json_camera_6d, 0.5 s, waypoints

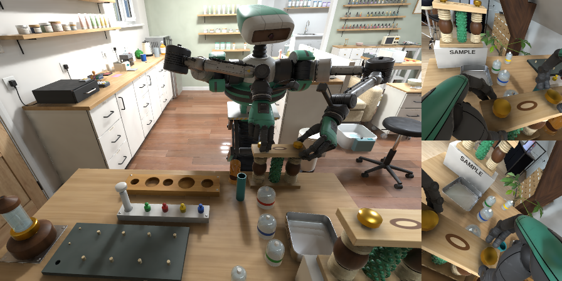R 172 11 671, 0 86 51, -9 51 -85, 38, tips 15 20 124, 24 73 125, 6 73 125, -10 41 64, -22 40 57. L 297 29 677, -69 61 40, 5 -51 86, 52, tips 15 -12 125, 23 -79 125, 6 -79 125, -10 -43 56, -22 -42 51. Base. Camera 530, -2 -86 -51
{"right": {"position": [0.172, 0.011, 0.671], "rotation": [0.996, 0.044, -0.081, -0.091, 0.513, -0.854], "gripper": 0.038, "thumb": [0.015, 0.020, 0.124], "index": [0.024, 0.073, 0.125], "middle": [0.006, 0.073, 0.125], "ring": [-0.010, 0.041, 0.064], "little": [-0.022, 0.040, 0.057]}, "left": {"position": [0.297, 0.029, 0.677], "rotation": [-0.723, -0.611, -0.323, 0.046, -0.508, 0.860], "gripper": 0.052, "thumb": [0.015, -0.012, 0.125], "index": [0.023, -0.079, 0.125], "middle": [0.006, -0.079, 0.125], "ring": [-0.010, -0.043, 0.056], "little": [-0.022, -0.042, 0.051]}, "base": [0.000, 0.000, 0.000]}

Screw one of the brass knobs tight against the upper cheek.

{"right": {"position": [0.171, 0.010, 0.672], "rotation": [0.602, -0.402, 0.689, 0.798, 0.306, -0.519], "gripper": 0.038, "thumb": [0.015, 0.021, 0.124], "index": [0.024, 0.074, 0.125], "middle": [0.006, 0.073, 0.125], "ring": [-0.010, 0.041, 0.066], "little": [-0.021, 0.040, 0.059]}, "left": {"position": [0.297, 0.029, 0.677], "rotation": [-0.723, -0.612, -0.322, 0.048, -0.508, 0.860], "gripper": 0.037, "thumb": [0.016, -0.042, 0.119], "index": [0.023, -0.064, 0.122], "middle": [0.005, -0.065, 0.122], "ring": [-0.010, -0.044, 0.056], "little": [-0.022, -0.042, 0.051]}, "base": [0.000, 0.000, 0.000]}
